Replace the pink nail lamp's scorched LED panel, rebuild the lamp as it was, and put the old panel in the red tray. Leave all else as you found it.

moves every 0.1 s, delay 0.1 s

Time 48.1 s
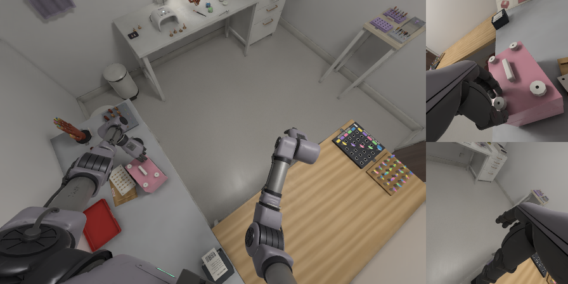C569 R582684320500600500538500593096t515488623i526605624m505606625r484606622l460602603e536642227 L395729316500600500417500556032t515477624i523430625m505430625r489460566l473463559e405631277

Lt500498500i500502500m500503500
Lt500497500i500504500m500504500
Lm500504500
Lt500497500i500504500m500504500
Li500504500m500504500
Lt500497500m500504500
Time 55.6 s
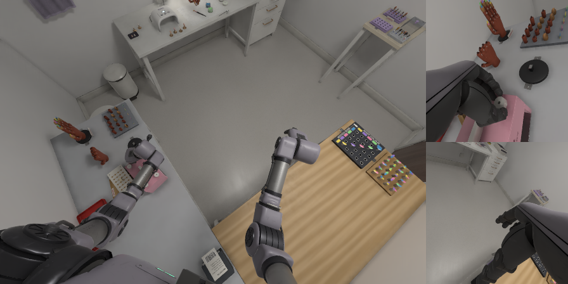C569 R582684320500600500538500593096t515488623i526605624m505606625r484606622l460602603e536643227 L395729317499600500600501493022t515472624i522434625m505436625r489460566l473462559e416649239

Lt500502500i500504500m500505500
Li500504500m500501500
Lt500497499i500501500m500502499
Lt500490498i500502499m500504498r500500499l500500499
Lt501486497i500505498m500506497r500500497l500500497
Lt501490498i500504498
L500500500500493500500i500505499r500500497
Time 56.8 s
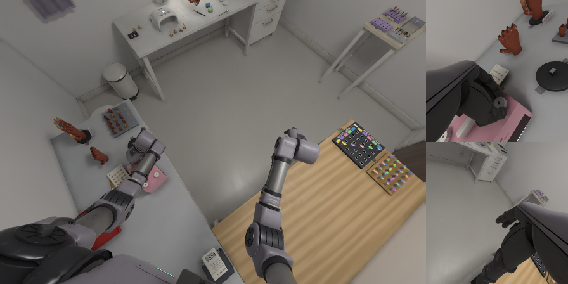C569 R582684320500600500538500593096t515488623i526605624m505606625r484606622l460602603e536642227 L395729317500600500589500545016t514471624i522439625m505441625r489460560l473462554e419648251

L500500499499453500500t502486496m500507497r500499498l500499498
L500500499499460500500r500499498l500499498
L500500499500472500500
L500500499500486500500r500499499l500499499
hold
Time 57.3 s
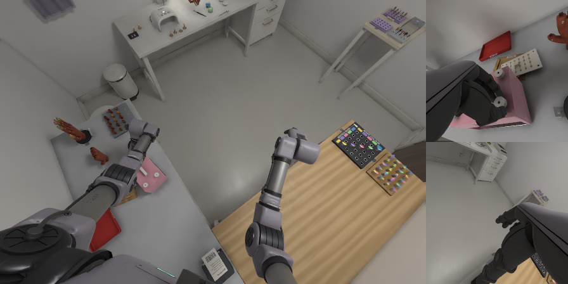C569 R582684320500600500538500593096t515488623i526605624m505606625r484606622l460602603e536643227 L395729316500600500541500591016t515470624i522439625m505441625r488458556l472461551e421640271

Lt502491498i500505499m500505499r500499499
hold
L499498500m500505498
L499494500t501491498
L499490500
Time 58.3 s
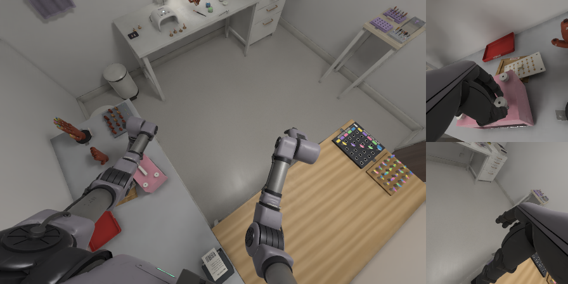C569 R582684320500600500538500593096t515488623i526605624m505606625r484606622l460602603e536642227 L395724316500600500540500592016t516471624i522439625m505441625r488457555l472460551e418641268

hold
L502494499500506500500
L504490496500514500500
L509494490499528500500t500490497m500504498
L513498486500541500500t500488497
L517501484500547500500t500487497i500506498m500505498
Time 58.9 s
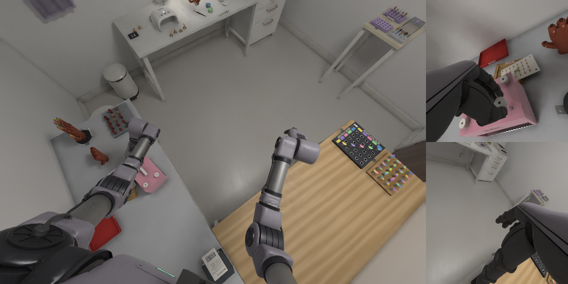C569 R582684320500600500538500593096t515488623i526605624m505606625r484606622l460602603e536642227 L396721315500600500559500581016t516471624i522439625m505441625r488457555l472460551e417644260

L516501484500549500500t501486496i499507497m500506497
L516501484500550500500
L515500481500550500500
L514501479500549500500
L514501479501550499500
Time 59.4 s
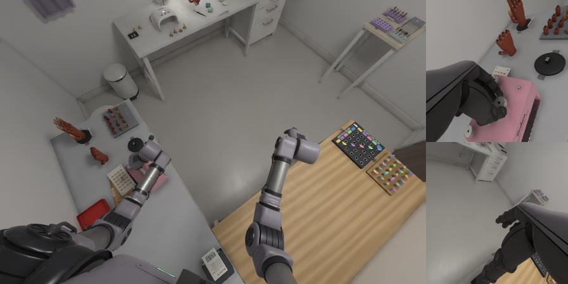C569 R582684320500600500538500593096t515488623i526605624m505606625r484606622l460602603e536642227 L405721306500600499600500505016t515470624i522439625m505441625r488457555l472460551e419650230

L513500479501550499500
L513500477501550499500
L513501475500551499500
L512501474500550499500
L511500473501551498500
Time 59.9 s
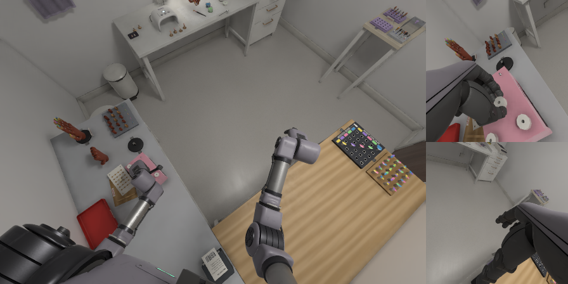C569 R582684320500600500538500593096t515488623i526605624m505606625r484606622l460602603e536642227 L412721294499600499565499424016t515470624i522439625m505440625r488457555l472460551e410644202

L511500473501549498500
L510500474500546498500
L509500478500541498500
L508501478500541498500
L508502477500540499500
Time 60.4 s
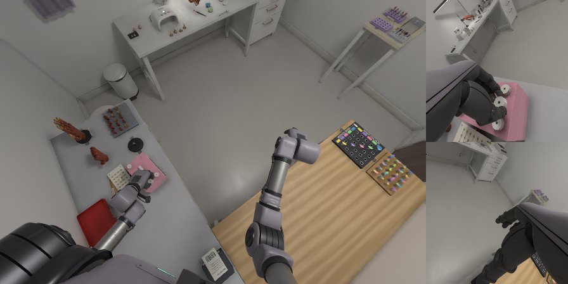C569 R582684320500600500538500593096t515488623i526605624m505606625r484606622l460602603e536642227 L418721281500600499483499401016t515470624i522439625m505440625r488457555l472460551e396632190

L508503475500540499500
L508507474500540498500
L506512473499540498500
L507517470499538499500
L509522462499537499500
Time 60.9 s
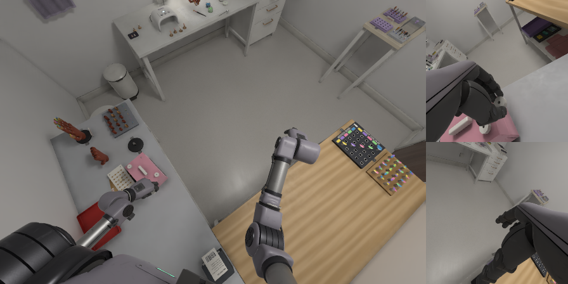C569 R582684320500600500538500593096t515488623i526605624m505606625r484606622l460602603e536642227 L422724268500600499422499437016t515470624i522439625m505440625r488457555l472460551e383625195

L510526454499527498500
L510528449499513498500
L509529445
L508529444t501489497i500506499m500505499
L507529442t501490497i500505499
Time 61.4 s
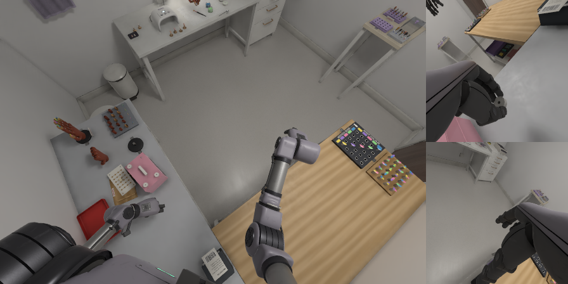C569 R582684320500600500538500593096t515488623i526605624m505606625r484606622l460602603e536642227 L427738243501600499404501472016t515470624i522439625m505440625r488457555l472460551e389627190

L506526444499500500500
L505525445t501489497i499506498m500506497
L504524448499500500500t501487497i499507498m500507497
L503522459t502487496
L501519477
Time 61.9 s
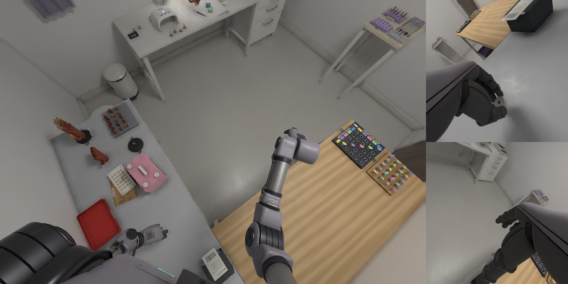C569 R582684320500600500538500593096t515488623i526605624m505606625r484606622l460602603e536642227 L430752213501600498404500471016t515470624i522438625m505440626r488457555l472460551e400628181

L501514491
hold
L500501500t500489497m500506498
Lt500491498i500505498m500504498
hold
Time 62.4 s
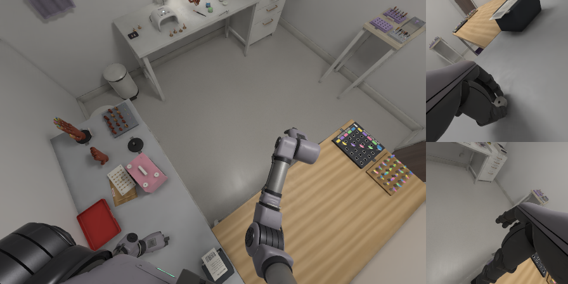C569 R582684320500600500538500593096t515488623i526605624m505606625r484606622l460602603e536642227 L430758207501600498404500472016t516470624i522438625m505440626r488457555l472460551e403631184

Lt500495499i500503499m500502499
Lt501499499i500500501m500500501
Lt501500499i500499500m500499500
Lt501500500i500499500
Lt500501500m500499499
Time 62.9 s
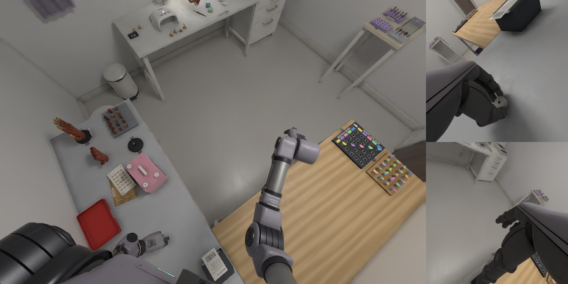C569 R582684320500600500538500593096t515488623i526605624m505606625r484606622l460602603e536642227 L430758207501600498404500472018t516471624i522437626m505439626r488457555l472460551e403631184

Li500499500m500499500
Lt500505500i501495500m500494500
Lt500507500i501492500m500490500r500502505l500501504
Li501494500r500501505l501502505
Lt499502501m500495500r500500506l501502506
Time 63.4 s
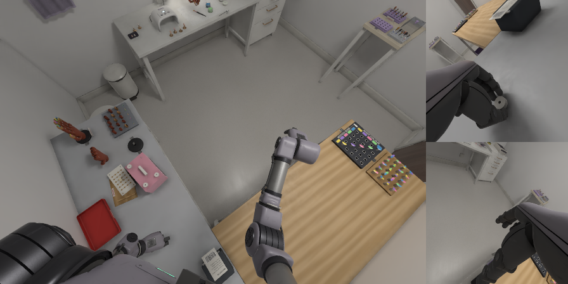C569 R582684320500600500538500593096t515488623i526605624m505606625r484606622l460602603e536642227 L430758207501600498404500472028t516476624i522432625m505434626r488457556l472460552e403631184

L500498500t499499501m500500499r500501505l500501504
L500489502500501500500t499498500i500501500m500501500r500501505l500500503
L499481508500505500500m500501500r500502504l500500502
L497476522500513500500
L496475537501521499500
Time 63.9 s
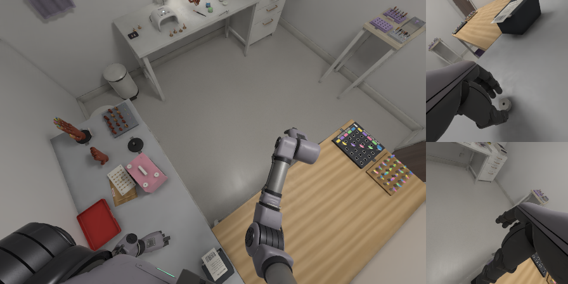C569 R582684320500600500538500593096t515488623i526605624m505606625r484606622l460602603e536642227 L430754208501600497403500475032t515477624i523430625m505430625r489459565l473462559e401629181

L495475548501527499500
L494474554501530500500
L494474556501531500500
L495475554500531500500
L495475554500531500500
